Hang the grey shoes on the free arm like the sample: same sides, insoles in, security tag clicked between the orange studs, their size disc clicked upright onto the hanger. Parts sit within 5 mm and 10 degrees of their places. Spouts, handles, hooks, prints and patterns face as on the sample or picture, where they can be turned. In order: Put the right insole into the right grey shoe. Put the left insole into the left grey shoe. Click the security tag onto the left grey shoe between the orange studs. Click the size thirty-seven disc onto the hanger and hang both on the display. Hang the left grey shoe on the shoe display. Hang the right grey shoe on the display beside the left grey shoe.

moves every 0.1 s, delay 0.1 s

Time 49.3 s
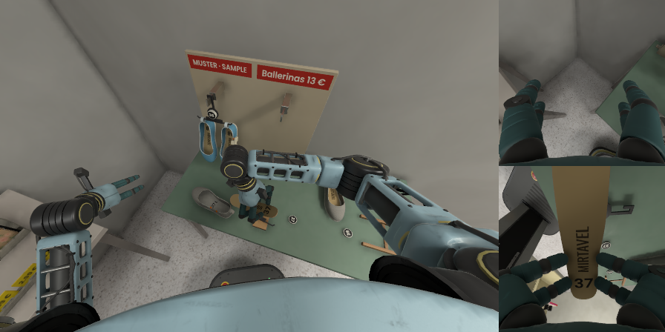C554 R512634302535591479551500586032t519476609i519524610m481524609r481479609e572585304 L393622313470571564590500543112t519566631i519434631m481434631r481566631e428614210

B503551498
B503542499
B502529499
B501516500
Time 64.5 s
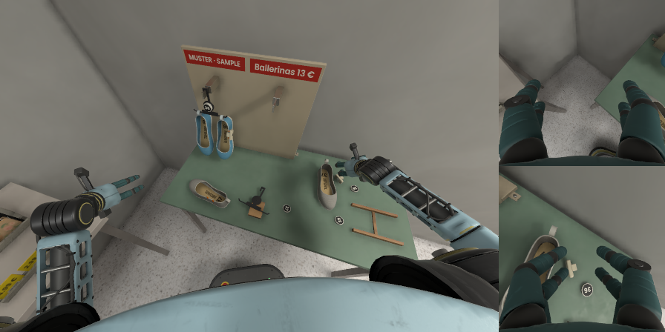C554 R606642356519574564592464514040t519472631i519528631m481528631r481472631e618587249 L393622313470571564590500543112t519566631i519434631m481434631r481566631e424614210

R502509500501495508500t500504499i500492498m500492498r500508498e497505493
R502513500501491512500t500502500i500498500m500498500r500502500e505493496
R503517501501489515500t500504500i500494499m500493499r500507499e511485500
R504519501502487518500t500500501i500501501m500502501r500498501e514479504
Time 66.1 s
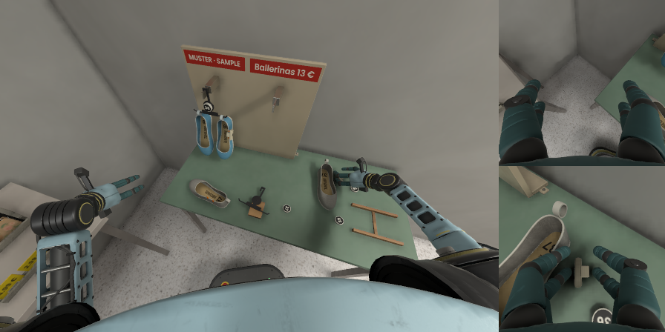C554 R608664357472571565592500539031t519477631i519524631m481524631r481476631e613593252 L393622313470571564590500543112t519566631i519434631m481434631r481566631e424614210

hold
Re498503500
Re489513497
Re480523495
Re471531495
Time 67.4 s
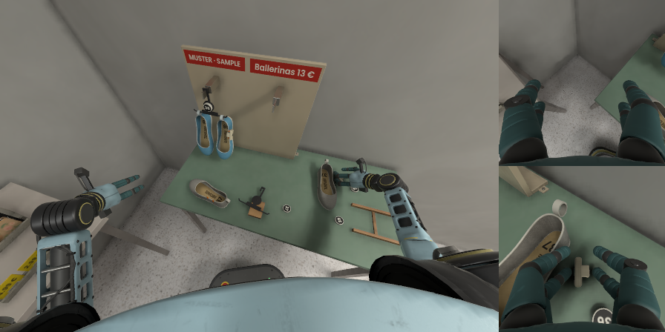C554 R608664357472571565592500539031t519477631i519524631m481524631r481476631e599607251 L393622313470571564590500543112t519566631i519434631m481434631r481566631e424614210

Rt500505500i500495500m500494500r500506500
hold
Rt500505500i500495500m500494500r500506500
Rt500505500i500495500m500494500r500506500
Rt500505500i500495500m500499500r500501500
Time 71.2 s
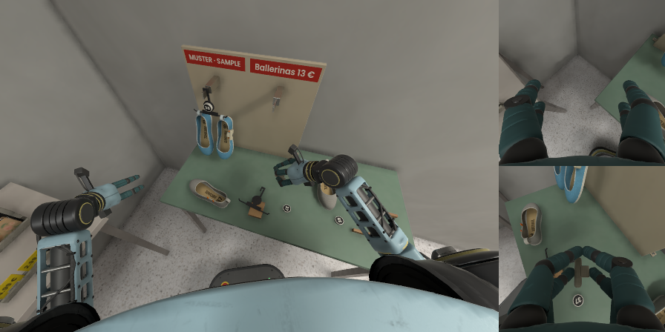C554 R526625335451573548570500572000t519495631i519508631m481518631r481482631e594610249 L393622313470571564590500543112t519566631i519434631m481434631r481566631e424614210

R426517488501492501500
R426519488501492501500
R426521488501492501500
R427523488501492501500
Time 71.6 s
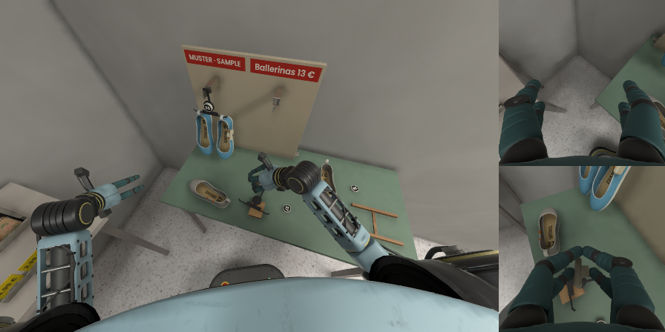C554 R504631331447572544564500577000t519495631i519508631m481518631r481482631e582615253 L393622313470571564590500543112t519566631i519434631m481434631r481566631e424614210

R428525488501492501500
R429526488501493501500e457504511
R431526488501493501500
R436525489501493501500
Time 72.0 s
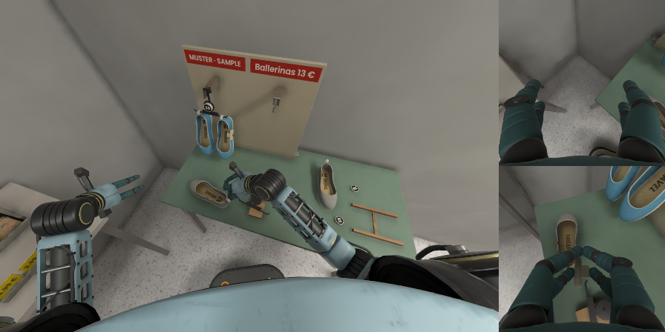C554 R481638328443572540558500581000t519495631i519508631m481518631r481482631e568618256 L393622313470571564590500543112t519566631i519434631m481434631r481566631e425614210

R445521491501494501500
R458517492500495501500
R471511494
R484506496
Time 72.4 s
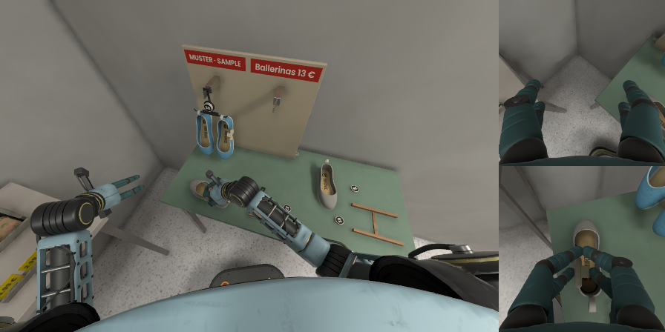C554 R463645325440571537553500585000t519495631i519508631m481518631r481482631e557618258 L393622313470571564590500543112t519566631i519434631m481434631r481566631e425614210

hold
hold
hold
hold
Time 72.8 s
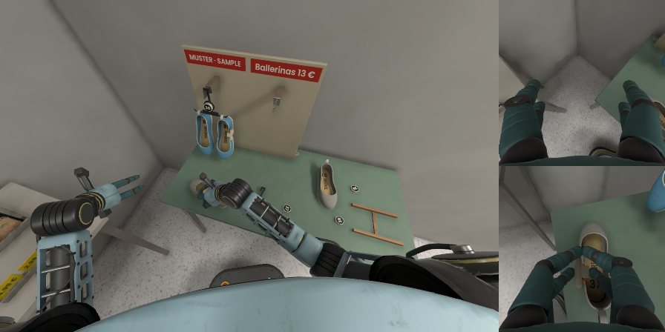C554 R459647324439571536552501586000t519495631i519508631m481518631r481482631e554618259 L393622313470571564590500543112t519566631i519434631m481434631r481566631e425614210

R500508500501499500500
R500515500501499501500
R501521500
R501521499
R501519499
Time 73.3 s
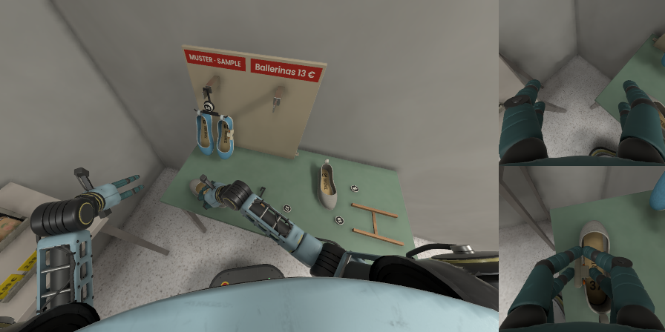C554 R459650324439570536551500586000t519495631i519508631m481518631r481482631e554618259 L393622313470571564590500543112t519566631i519434631m481434631r481566631e425614210

R501515499i500497498
R501509499
Rt500501499
hold
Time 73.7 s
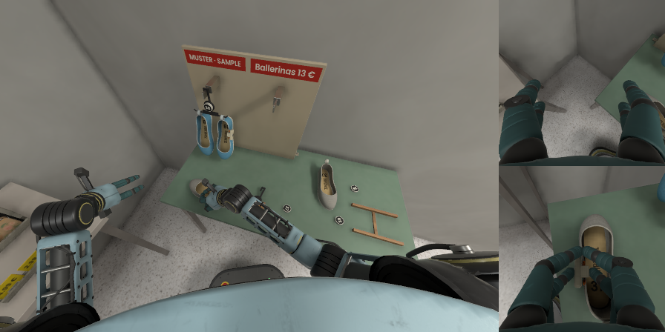C554 R459656324438570536551500586000t519495631i519508630m481518631r481482631e554618258 L393622313470571564590500543112t519566631i519434631m481434631r481566631e425614210

hold
Rt500502499i500497499
hold
hold
hold
Ri500496499
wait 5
Rt500498500i500501499m500497499r500503499
Rt500489501i500509501m500502500r500498500
Rt500484501i500515501m500505500r500496500
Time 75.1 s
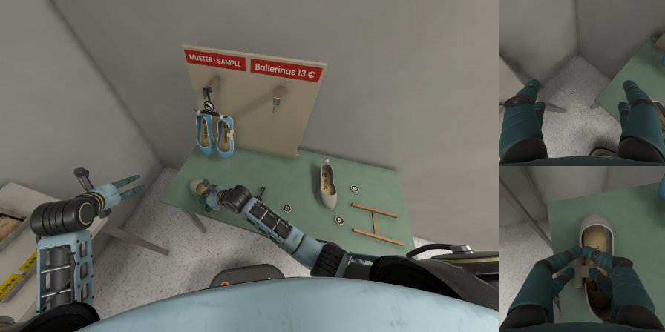C554 R459656324439570536551500586000t519493630i519508630m481518631r481482631e554618258 L393622313470571564590500543112t519566631i519434631m481434631r481566631e425614210

Ri500514501m500505500r500495500
Rt500492500
Rr500498500
hold
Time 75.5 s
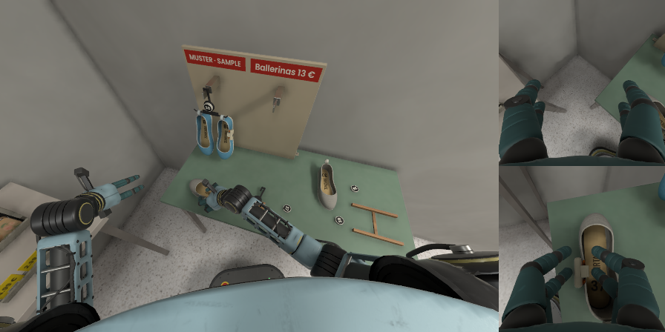C554 R459656324439570536551500586028t519478631i519522631m481523631r481477631e554618258 L393622313470571564590500543112t519566631i519434631m481434631r481566631e425614210

hold
R501494499
R501488499500499500500
R501484499
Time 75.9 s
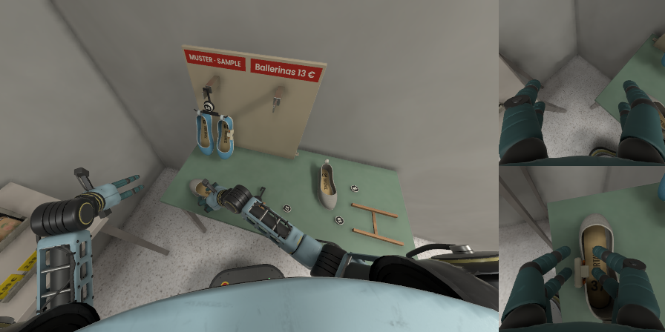C554 R459656324438570536551500586030t519477631i519523631m481523631r481477631e554618258 L393622313470571564590500543112t519566631i519434631m481434631r481566631e425614210

R500484499500499499500
R500488500
hold
hold
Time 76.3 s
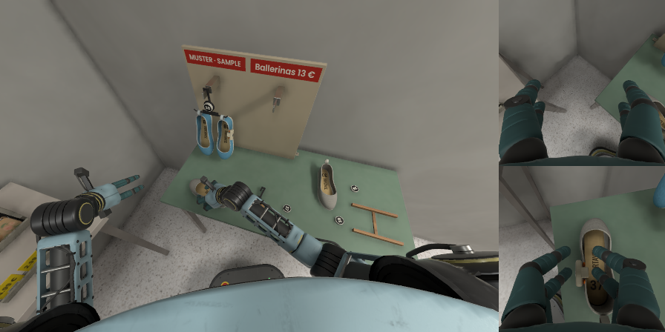C554 R459651324439571535550500587030t519477631i519523631m481523631r481477631e554618259 L393622313470571564590500543112t519566631i519434631m481434631r481566631e425614210

hold
R501499499
hold
Rt500506500i500493500m500494500r500506500
Rt500503499i500495499m500496499r500505499
Rt500511496i500483494m500483494r500517494
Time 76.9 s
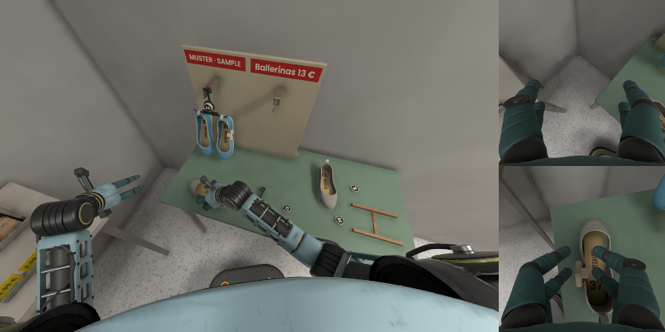C554 R459651324439571535550500587028t519478631i519522631m481522631r481478631e554618259 L393622313470571564590500543112t519566631i519434631m481434631r481566631e425614210

Rt500505500i500495500m500495500r500505500
Rt500502501i500497501r500502501
Rt500501502i500501503m500501503r500499503
Rt500502499i500497499m500497499r500503499
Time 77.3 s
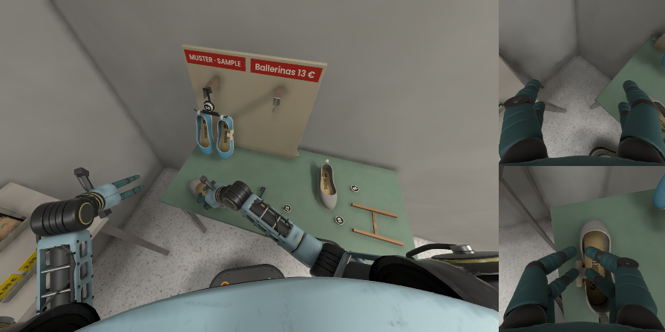C554 R459651324439571535550500587012t519485631i519513630m481514630r481486630e554618259 L393622313470571564590500543112t519566631i519434631m481434631r481566631e425614210

Rt500512495i500482492m500482492r500518492
Rt500503499i500494498m500495498r500505498
R500503499t500507497i500489495m500489495r500511495
R500508499t500496502i500505502m500504502r500496502
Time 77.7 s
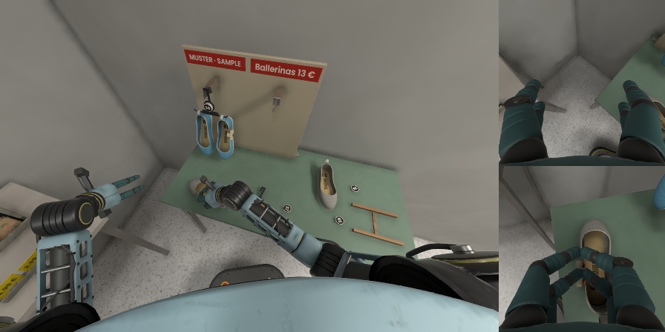C554 R459651324439571535550500587000t519491629i519505628m481507628r481493628e554618259 L393622313470571564590500543112t519566631i519434631m481434631r481566631e425614210

R500511499t500500501i500500501m500498500r500502500
R500513499t500497502i500508503m500506503r500494503
R501513499
R501515499t500498501m500506503r500494503
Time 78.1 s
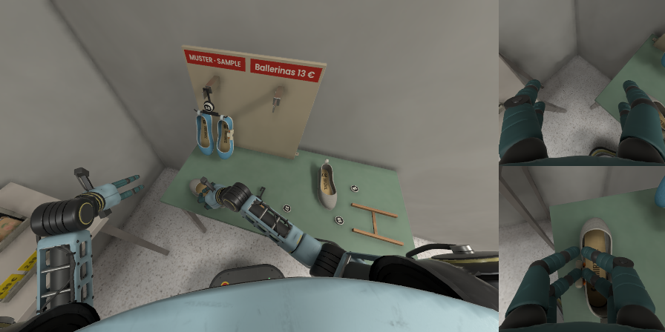C554 R458653324438570536550500587003t519489630i519508630m481507629r481493629e553618259 L393622313470571564590500543112t519566631i519434631m481434631r481566631e424614210

R501515499m500508504r500493503
Rm500509504r500492503
Rm500510505r500491504
Rm500511505r500490504
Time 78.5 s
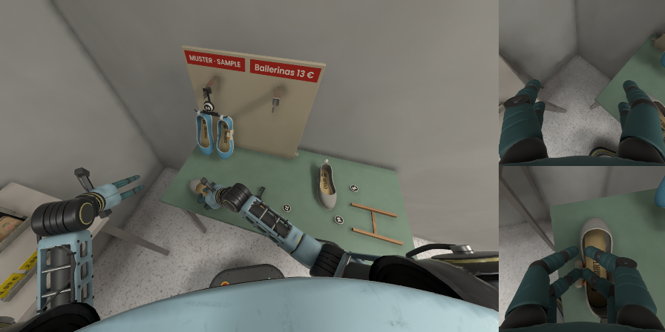C554 R458653325438570536550499587008t519488631i519512631m481507628r481492629e553618260 L393622314470571564590500543112t519566631i519434631m481434631r481566631e424614211

Rm500512505r500489504
Rm500514506r500488505
Rm500515506
Rm500516506r500487505
Rm500517506r500486505
Rm500518507r500485506
Rm500520507r500484506
Rm500521507r500483506
Rm500522507r500481506
Rm500523507r500480506
Rm500524507r500479506
R501514501m500525507r500478506 L500501502t500494500i500506500m500506500r500494500
R501507501m500526507e502500502 L503503502499502501500t500488500i500512500m500512500r500488500
R501497501m500527507r500477506e502500503 L507506502498505503500t500488500i500512500m500512500r500488500
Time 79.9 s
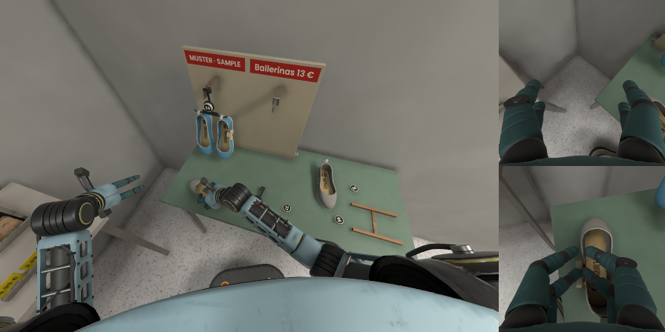C554 R458653325438570536550499587008t519488631i519512631m481507629r481492630e553618260 L393622314470571564590500543112t519565631i519435631m481435631r481565631e424614211

R501484501m500528507r500476506e502500503 L513510502496509505500t500489500i500511500m500511500r500489500
R505472502499502500500m500526506r500499500e503499502 L519513501495513507500t500489500i500511500m500511500r500489500
R522467504499506500500m500509502r500512497 L524516500494517509500t500489495i500511497m500511497r500489497
R542471504498511499500m500487497r500515496 L528517498494519510500t500489489i500511492m500511492r500489492
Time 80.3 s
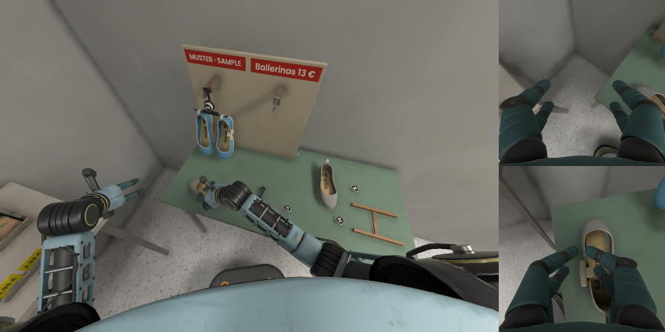C554 R459649324439571536550500586008t519488631i519512631m481530636r481472635e554617259 L396624313471571564593505536084t519549631i519449631m481449631r481551631e424613208

R560478506498516498500m500481495r500510497 L530518497493520511500t500483482i500514485m500514485r500486485
R569483508497518497500m500483495 L531518497493521511500t500486485i500515483m500515483r500485483
R573487510497520497500r500503499 L531518497493521511500t500489489i500513486m500513486r500487486
R575488510497520497500e532500481 L531518496494521511500t500497496i500509490m500509490r500491490
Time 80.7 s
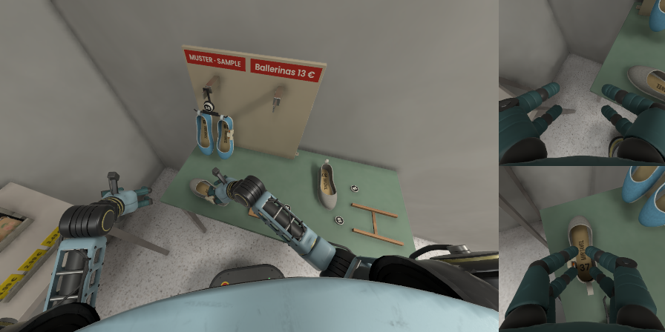C554 R474642326445573542562501579008t519488631i519512631m481517633r481486632e561619255 L405630313476573564597518515048t519530615i519466619m481466619r481534619e421611205

R576489510497521497500e531499481 L531517495494521511500t500498497i500503496m500503496r500497496
R576488510498521497500e530498481 L532517494495521511500t500498498i500502497m500502497r500498497
R576488509498521498500e528496481 L532515494495522511500t500498499i500502499m500502499r500498499
R576488509499521498500e527495481 L532515493495522511500t500495498i500508497m500508497r500492497
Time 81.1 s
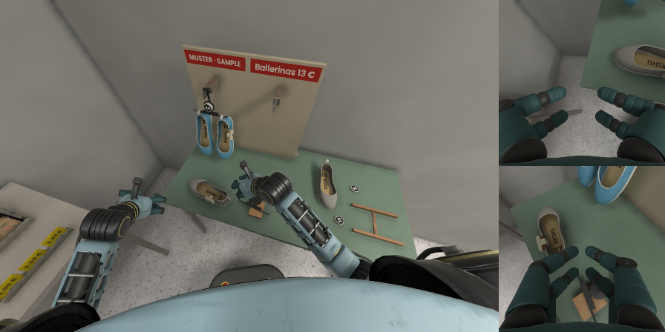C554 R497638330457575550577502564008t519488631i519512631m481513631r481488631e571618249 L414635312482575564595530492035t519525610i519474610m481474610r481526610e418609203

R576489509499522498500e525494481 L532515493495522511500t500498499i500503499m500503499r500497499
R575489509500522498500e523494481 L532514493496521511500t500501500i500499500m500499500r500501500
R575488509501522498500e521493481 L530513493496519510500t500502501i500497501r500503501
R576488508501521498500e520492481 L526511493497517509500
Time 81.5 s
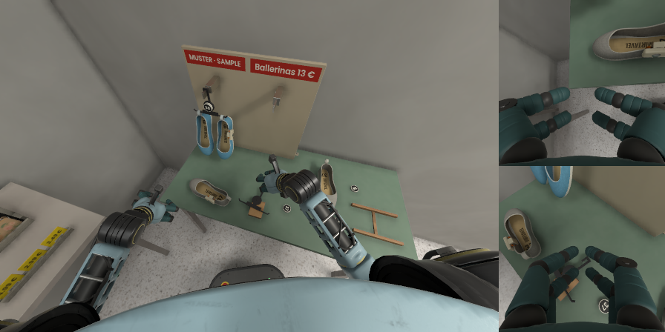C554 R520634333470577557589501545008t519488631i519512631m481513631r481488631e579617243 L424640311487576563586540469029t519523608i519478609m481478609r481522609e414606202

R576487507502521499500e518492481 L521509495498514506500m500499500
R576487506502522499500e516492482 L515506496498510504500
R575486505503522499500 L509504497499506502500
R575486504503522499500
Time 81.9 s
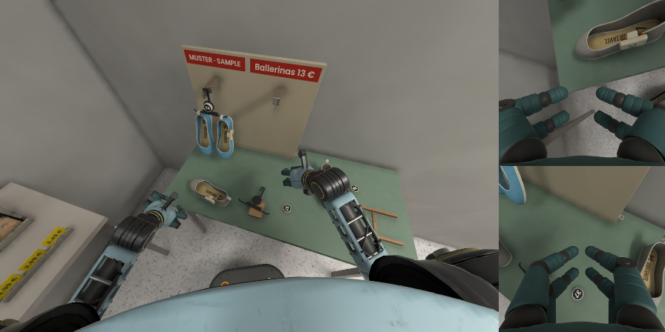C554 R543630336484576563597501524008t519488631i519512631m481513631r481488631e585614237 L432643309491577563576546454032t519524609i519476609m481476609r481524609e411605202

R575485503504522499500
R574485502504521500500e507494486
R570485501504520500500e506495488
R563486501504518500500e505496491
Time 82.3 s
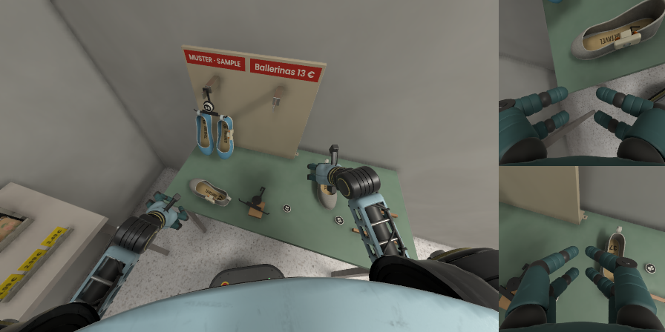C554 R566626338499574568600500502008t519488631i519512631m481513631r481488631e588612232 L433644309492577563574547452032t519524609i519476609m481476609r481524609e411605203

R550489500503515499500e502497494
R536492500503511499500e501499497
R522495499
hold
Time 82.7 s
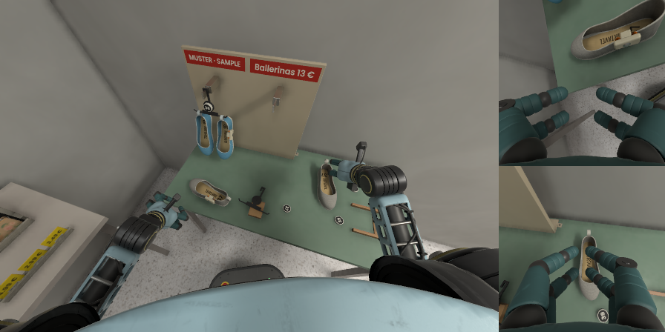C554 R583622338510571569599501485008t519488631i519512631m481513631r481488631e589611230 L433644309492577563574547452032t519524609i519476609m481476609r481524609e411605203

L500499500
hold
hold
hold
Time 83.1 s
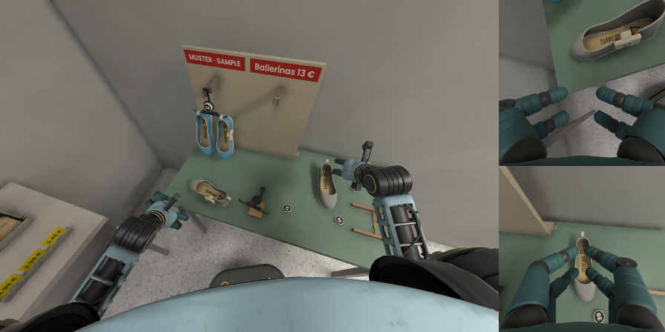C554 R586621338512571570598500482008t519488631i519512631m481513631r481488631e589611230 L433643309492577563575546452032t519524609i519476609m481476609r481524609e411605203

hold
hold
R499500500
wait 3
B500499499
B499493493
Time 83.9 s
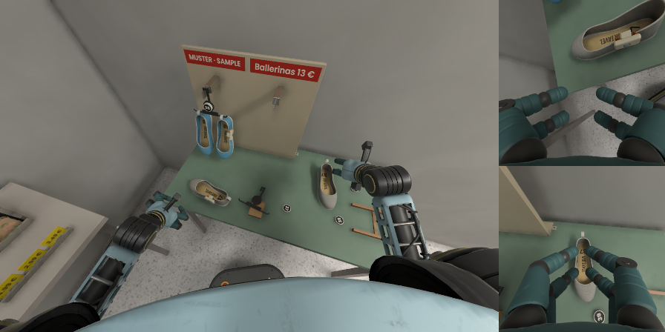C554 R586621339512571570598500482008t519488631i519512631m481513631r481488631e589611230 L433644309492577563575546452032t519524609i519476609m481476609r481524609e411605203

B496482482
B492469468
B489457456
L504498499500500501500 B487447446
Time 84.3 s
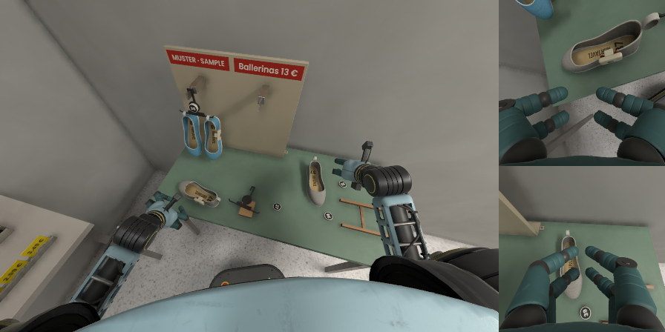C554 R587621338513571570598500482008t519488631i519512631m481513631r481488631e588611231 L434644309492578563575546452032t519524609i519476609m481476609r481524609e411605201

L502499499 B485440440
B483437436
B483437435
B484439437
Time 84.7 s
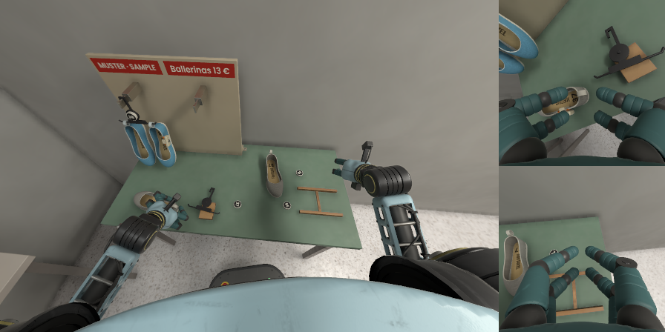C554 R586622338512571570598500482008t519488631i519512631m481513631r481488631e585611231 L433644308492578563574547452032t519524609i519476609m481476609r481524609e408605200

B485444442
B487452451
B491463461
B494475474
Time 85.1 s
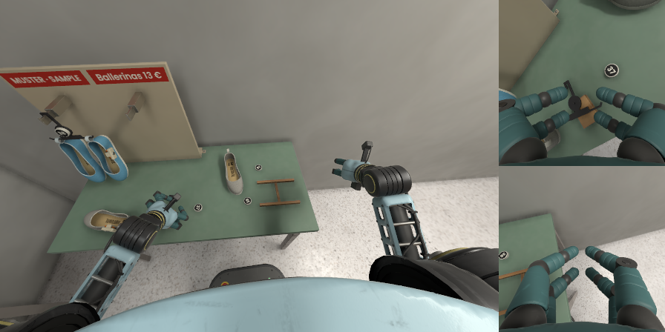C554 R586622338512571570598501483008t519488631i519512631m481513631r481488631e585611231 L432643309491578563574547452032t519524609i519476609m481476609r481524609e408605201

B497488487
hold
hold
hold
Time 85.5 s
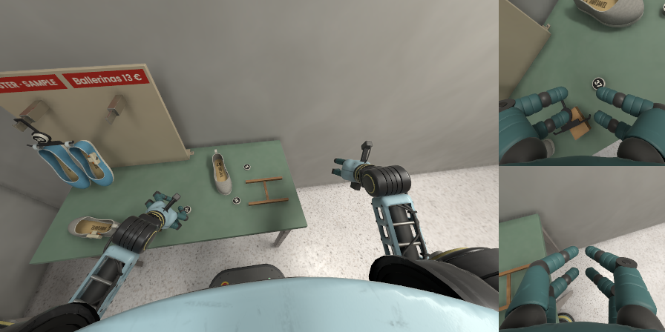C554 R586621339512570570598500483008t519488631i519512631m481513631r481488631e589611230 L432644309492578563574547452032t519524609i519476609m481476609r481524609e410605203

hold
hold
hold
hold
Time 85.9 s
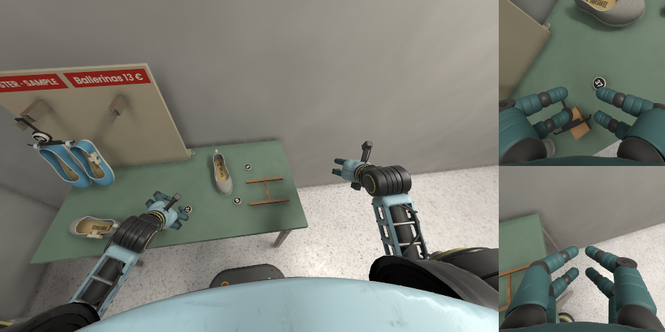C554 R586621339512571570598500482008t519488631i519512631m481513631r481488631e589611230 L433644309492578563574547452032t519524609i519476609m481476609r481524609e411605203

hold
L500505500498500500500
L500511500495500499500
L500520500491500499500
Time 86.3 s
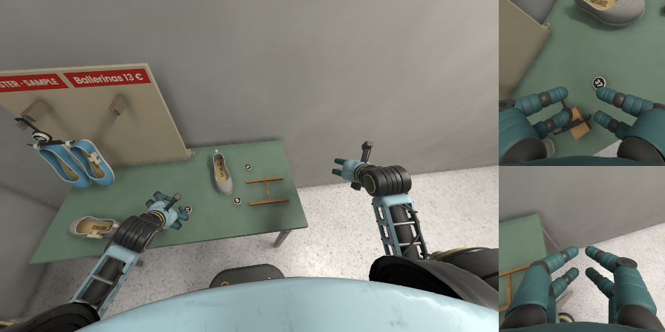C554 R586621339512571570598500482008t519488631i519512631m481513631r481488631e589611230 L433644309492578562574546452032t519524609i519476609m481476609r481524609e411605203

L500526500488500498500
L500530500486500498500
L500529501487500498500
L501525500489500499500
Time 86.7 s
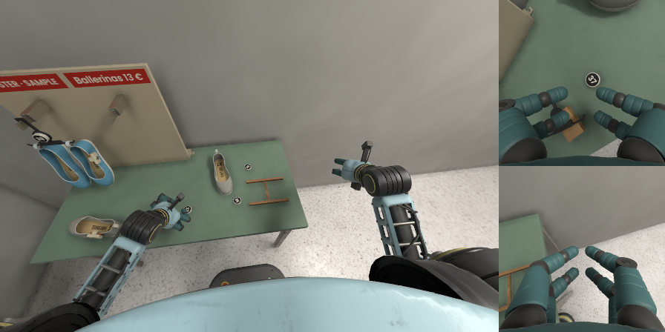C554 R586621339512571570598500482008t519488631i519512631m481513631r481488631e589611230 L433652309493585552575538447032t519524609i519476609m481476609r481524609e411608207

L501518500492500499500
L500511500
L500505499497500500500
hold
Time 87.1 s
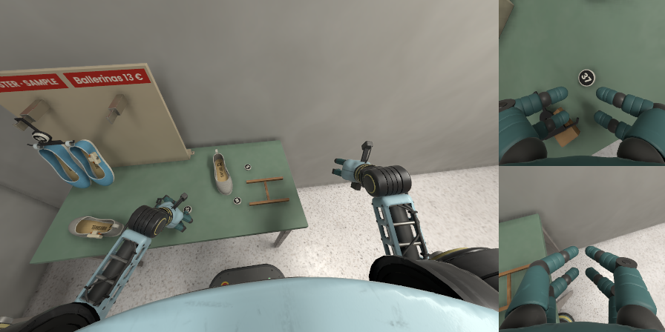C554 R586621338512571570598500482008t519488631i519512631m481513631r481488631e589611230 L433658309494589544576533443032t519524609i519476609m481476609r481524609e412610212

L500500499
hold
hold
L500502500498500499500
L499504501495500499500
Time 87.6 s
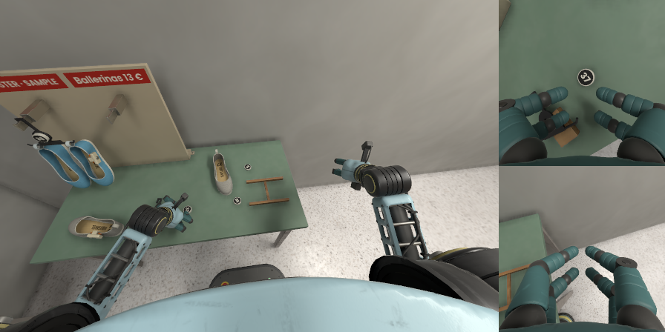C554 R586621339512571570598500482008t519488631i519512631m481513631r481488631e589611230 L433659309494590543576533443032t519524609i519476609m481476609r481524609e412610212

L499507503490500499500
L499510505486500499500
L499513506482501498500
L500514507480501497500
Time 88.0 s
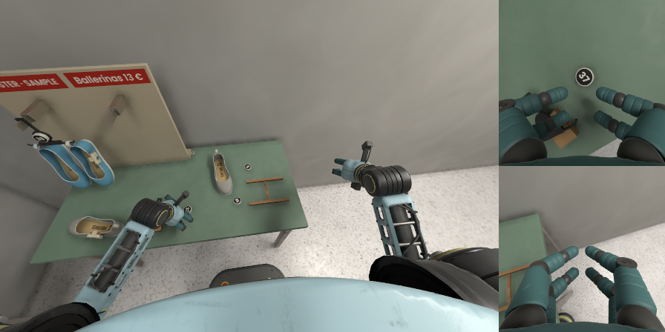C554 R586621339512571570598500482008t519488631i519512631m481513631r481488631e589611230 L433661310495594534576526440032t519524609i519476609m481476609r481524609e413611217

L500515507479501497500
L500515507479501497500
L500516506481501498500
L500516505484501498500
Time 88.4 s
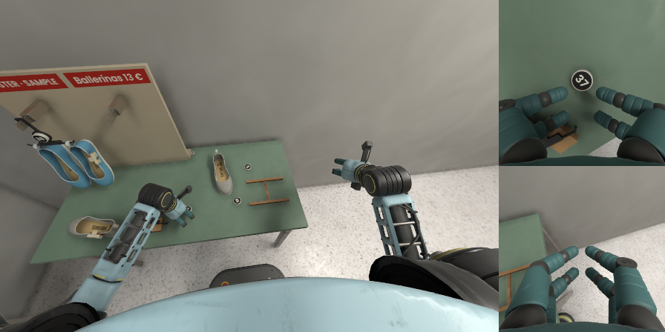C554 R586621338512571570598500482008t519488631i519512631m481513631r481488631e589611230 L433666311498599512576509435032t519524609i519476609m481476609r481524609e415613229

L500516503489501499500
L499515501
L500511499
hold
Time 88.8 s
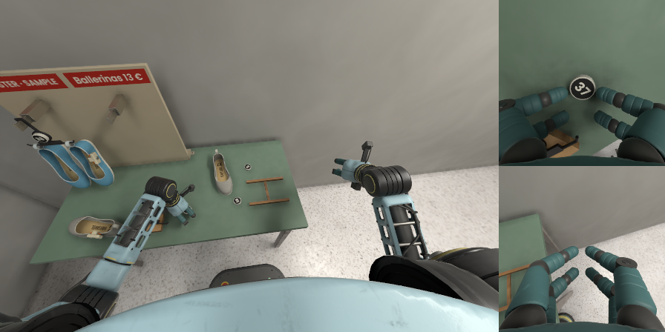C554 R586621338512571570598500482008t519488631i519512631m481513631r481488631e589611230 L432672312500600500575500434032t519524609i519476609m481476609r481524609e417614237

hold
hold
hold
Lt500494500i500506500m500506500r500494500
Lt500499499i500502499m500502499r500498499
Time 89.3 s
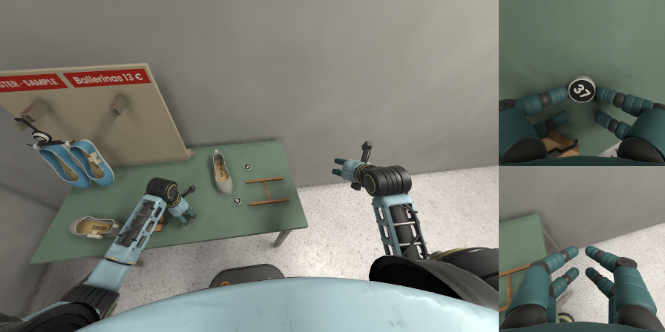C554 R586621338512571570598500482008t519488631i519512631m481513631r481488631e589611230 L433673312500600500575500434032t519524609i519476609m481476609r481524609e417614237

Lt500495497i500507496m500508496r500493496
Lt500498498i500504497m500504498r500497497
L500498500t500497499i500504498r500497498
L499491500i500503500m500502500r500498500
